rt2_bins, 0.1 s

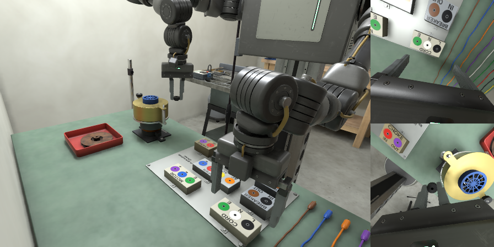R 387 -266 1020, 1 0 -100, 74 -67 1, 23. L 640 153 959, 0 0 -100, 0 100 0, 110. Base. Camera 956 278 1253, -69 -60 -40, -67 74 3

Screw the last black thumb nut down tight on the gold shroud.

0 135 129 132 128 127 167 255 128 128 128 128 128 128 0 128 128 128
